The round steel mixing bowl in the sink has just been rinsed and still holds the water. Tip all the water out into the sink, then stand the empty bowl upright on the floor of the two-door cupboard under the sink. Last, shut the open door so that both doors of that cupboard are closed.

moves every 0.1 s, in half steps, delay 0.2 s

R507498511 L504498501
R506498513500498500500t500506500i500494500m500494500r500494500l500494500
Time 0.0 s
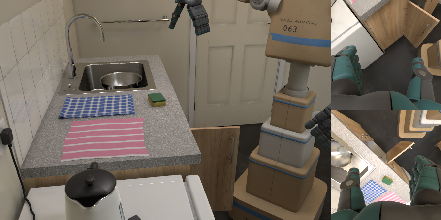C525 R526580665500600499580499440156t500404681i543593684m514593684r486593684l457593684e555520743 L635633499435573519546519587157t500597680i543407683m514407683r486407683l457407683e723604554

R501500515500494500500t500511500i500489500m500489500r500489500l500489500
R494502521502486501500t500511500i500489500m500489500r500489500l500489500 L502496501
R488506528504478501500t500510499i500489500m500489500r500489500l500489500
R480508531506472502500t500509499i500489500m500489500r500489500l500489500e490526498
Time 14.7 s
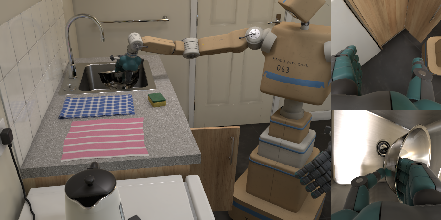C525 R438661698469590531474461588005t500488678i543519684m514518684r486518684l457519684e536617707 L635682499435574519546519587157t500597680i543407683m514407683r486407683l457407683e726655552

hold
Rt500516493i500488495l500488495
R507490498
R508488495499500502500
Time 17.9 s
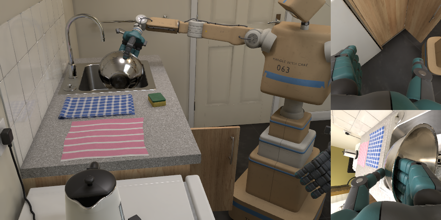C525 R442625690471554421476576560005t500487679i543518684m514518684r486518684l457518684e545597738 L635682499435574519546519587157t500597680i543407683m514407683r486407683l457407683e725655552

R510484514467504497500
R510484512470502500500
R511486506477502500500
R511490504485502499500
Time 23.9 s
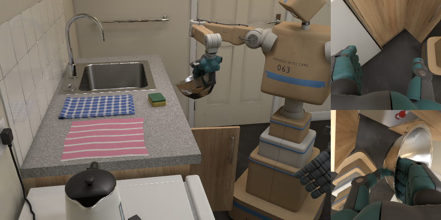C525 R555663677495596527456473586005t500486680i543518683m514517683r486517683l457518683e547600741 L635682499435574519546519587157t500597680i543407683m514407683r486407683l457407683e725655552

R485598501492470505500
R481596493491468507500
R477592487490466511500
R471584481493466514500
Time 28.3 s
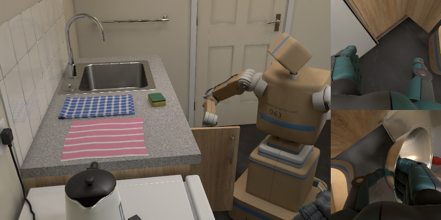C525 R541774668471596503417473549005t500486680i543517683m514517683r486517683l457518683e574709748 L635741499435574519546518587157t500597680i543407683m514407683r486407683l457407683e733715545

hold
hold
hold
R497498501
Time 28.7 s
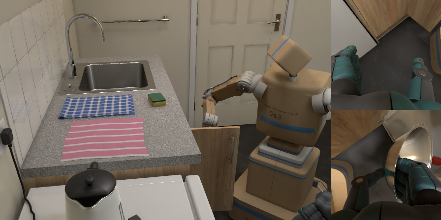C525 R541776668470595503417473548005t500486680i543517683m514517683r486517683l457518683e573710748 L635742499435574518546519587157t500597680i543407683m514407683r486407683l457407683e734715544

R491502501501498504500
R479506499501494504500
R458516498500490506500
R439528497500486511500
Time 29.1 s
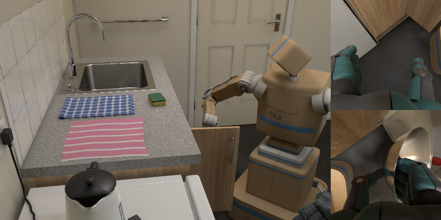C525 R540777668470595503417472548005t500486680i543517683m514517683r486517683l457518683e574711748 L635742499435574518546519587157t500597680i543407683m514407683r486407683l457407683e733716545

R423538495500484513500
R413542494500482513500
R408544494499480515500
R409544493499478515500
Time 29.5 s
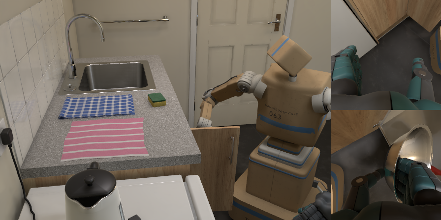C525 R528784667465594499414468540005t500486680i543517683m514517683r486517683l457518683e573711747 L635742499435574518546519587157t500597680i543407683m514407683r486407683l457407683e733716545

R411546493499478515500
R411548493498480516500
R412550496500480517500
R415552495501480515500
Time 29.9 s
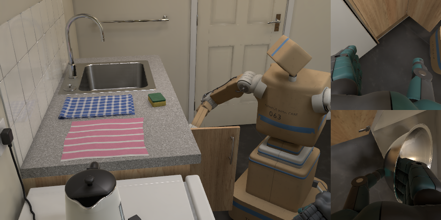C525 R507795665459591493411462526005t500486680i543517683m514517683r486517683l457518683e571715742 L635742499435574518546519587157t500597680i543407683m514407683r486407683l457407683e734716545

R425552494499484515500
R440554495497486514500
R458550498500490511500
R475544499501494509500
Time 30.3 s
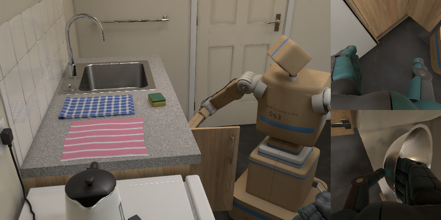C525 R489808664453587486412455514005t500486680i543517683m514517683r486517683l457518683e570722733 L635742499435574518546519587157t500597680i543407683m514407683r486407683l457407683e734716545

R488536498
R498530499499500504500
R504522499
R506518502
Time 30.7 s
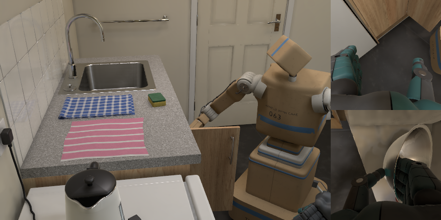C525 R482819664450585484413451509005t500486680i543517683m514517683r486517683l457517683e571728726 L635742499435574518546519587157t500597680i543407683m514407683r486407683l457407683e734716545

R504512501
R502504501
R502500501500502500500
hold
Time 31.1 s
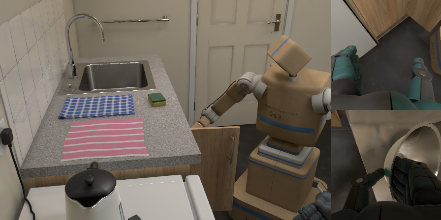C525 R482824664450585483414450509005t500485680i543517683m514517683r486517683l457517683e572730723 L635742499435574518546519587157t500597680i543407683m514407683r486407683l457407683e734716545

hold
hold
R501500503498500499500t500508497i500494498m500496499r500496499l500494498
Rt500500499i500499500m500499500r500499500l500499500
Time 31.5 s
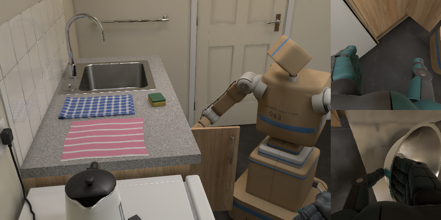C525 R482824663450585484414450509005t500485680i543517683m514516683r486516683l457517683e572731723 L635742499435574518546519587157t500597680i543407683m514407683r486407683l457407683e734716545

Rt500499500i500501500m500501500r500501500l500501500
Rt500499500i500502500m500502500r500502500l500502500
Rt500499500i500502500m500502500r500502500l500503500
Rt500497500i500503500m500503500r500503500l500503500
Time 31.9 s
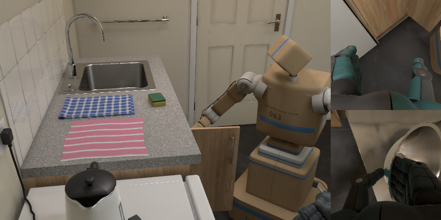C525 R482824663450585483413451509008t500483681i543517683m514517683r486517683l457517683e572731723 L635742499435574518546519587157t500597680i543407683m514407683r486407683l457407683e734716545

Rt500487500i500508500m500508500r500508500l500509500
Rt500484500i500512500m500512500r500512500l500516500
Ri500509500m500509500r500509500
Ri500504500m500504500r500504500l500506500
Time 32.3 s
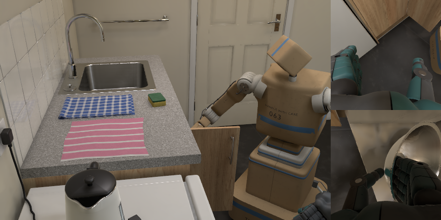C525 R482824664450585483413451509016t500480681i543522683m514522683r486522683l457522683e572731723 L635742499435574518546519587157t500597680i543407683m514407683r486407683l457407683e734716545

Ri500499500m500499500r500499500l500501500
Rl500498500
hold
R500494500
